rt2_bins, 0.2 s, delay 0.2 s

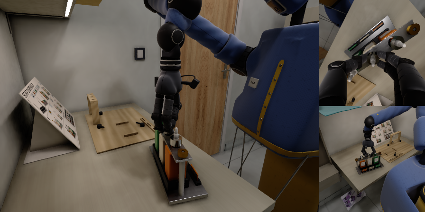R 580 125 169, 0 0 -100, 61 80 0, 25, tips 0 -24 176, 15 23 178, -15 25 178. Base. Camera 701 615 401, -17 -93 -31, -98 18 0

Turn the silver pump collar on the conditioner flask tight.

0 128 128 149 128 128 128 201 128 127 128 128 129 128 128 128 128 128 128 128
